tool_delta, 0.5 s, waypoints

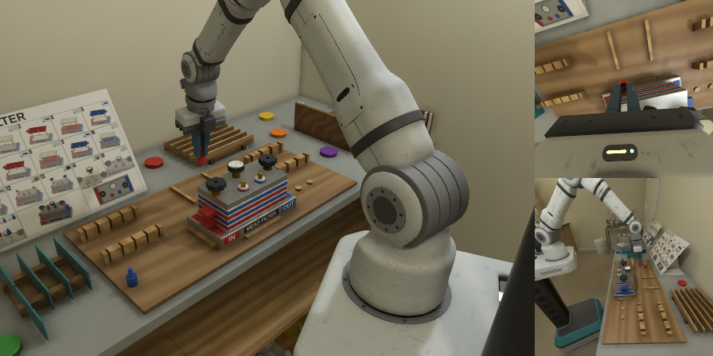R -159 526 1031, -7 99 12, 81 -1 59, 9. Base. Camera 703, 1 50 86, 100 -1 0

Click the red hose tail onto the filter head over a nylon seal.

R397525455500499500491 B500500500
